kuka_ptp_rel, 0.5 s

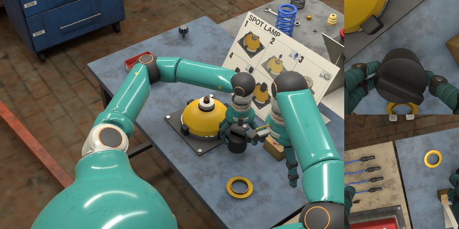R joints 152 49 -87 89 128 -97 -17, 439 -21 319, 0 0 -100, 0 100 0, 126, tips 0 -75 146, 12 74 147, -12 74 147. L joints 96 73 -60 102 -88 93 20, 520 252 81, 1 -1 -100, 86 -52 1, 56, tips 0 36 145, 12 -36 146, -12 -36 146. Torso joints 387. Base. Camera -66 -562 1193, 28 65 -71, 90 -43 -3

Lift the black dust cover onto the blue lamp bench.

R: PTP_REL {A1 0.73, A2 0.05, A3 0.25, A4 -0.46, A5 0.18, A6 -0.65, A7 -0.03}
L: PTP_REL {A1 -2.34, A2 -0.92, A3 -2.02, A4 0.21, A5 -2.72, A6 -4.10, A7 -2.50}
L: GRIP(40.6)
SET_torso({t1 -4.2})
